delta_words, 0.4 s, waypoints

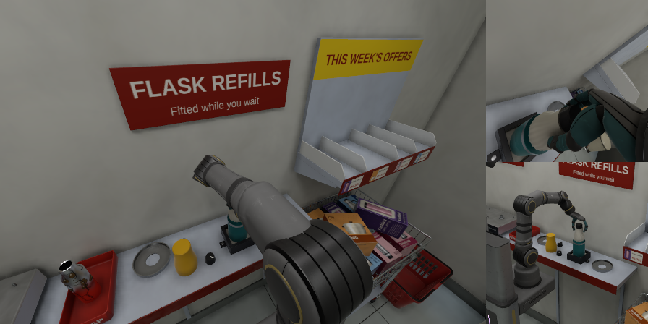R -19 455 461, 0 100 -1, 66 1 75, 48, tips 13 8 105, 18 69 105, 3 69 105. Base. Camera 652, 0 54 84, 100 0 0

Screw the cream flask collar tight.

R up 1 near 1 ccw 57 open 2t499499500i500501500m500501500 B500500500
